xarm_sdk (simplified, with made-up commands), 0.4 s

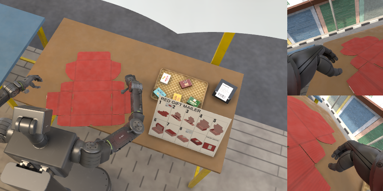R 678 -203 853, 15 9 -99, 83 53 17, 19, tips 13 22 105, 17 53 106, 4 54 105, -10 54 102, -24 56 92. L 478 306 932, 25 -43 -87, -97 -11 -22, 27, tips 13 -19 105, 18 -59 105, 3 -59 105, -10 -59 102, -23 -60 92. Base. Camera -225 -482 2533, 45 8 -89, 26 -96 4
right.set_servo_cartesian([678.0, -203.5, 853.4, 170.1, 0.3, 122.4])
right.set_gripper_position(201)
right.move_thumb(12.9, 21.6, 104.6)
right.move_index(17.5, 52.6, 105.6)
right.move_middle(3.5, 53.9, 105.4)
right.move_ring(-10.4, 53.9, 102.3)
right.move_little(-23.5, 55.7, 92.0)
left.set_servo_cartesian([478.4, 306.5, 932.2, -165.4, -26.4, -90.2])
left.set_gripper_position(285)
left.move_thumb(12.9, -19.4, 104.9)
left.move_index(17.6, -59.1, 105.5)
left.move_middle(3.5, -59.1, 105.3)
left.move_ring(-10.4, -59.2, 102.2)
left.move_little(-22.9, -60.1, 91.9)
base.move(0.0, 0.0, 0.0)

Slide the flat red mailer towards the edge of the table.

right.set_servo_cartesian([677.8, -203.6, 853.1, 170.0, -0.1, 122.4])
right.set_gripper_position(54)
right.move_thumb(13.0, 29.7, 104.6)
right.move_index(17.5, 46.6, 105.6)
right.move_middle(3.5, 47.4, 105.4)
right.move_ring(-10.4, 47.4, 102.3)
right.move_little(-23.6, 49.7, 92.0)
left.set_servo_cartesian([511.8, 275.8, 885.9, -167.9, -12.1, -88.3])
left.set_gripper_position(134)
left.move_thumb(12.9, -26.5, 104.9)
left.move_index(17.6, -50.0, 105.5)
left.move_middle(3.5, -51.6, 105.3)
left.move_ring(-10.4, -51.9, 102.2)
left.move_little(-22.9, -53.1, 91.9)
base.move(0.0, 0.1, 0.0)
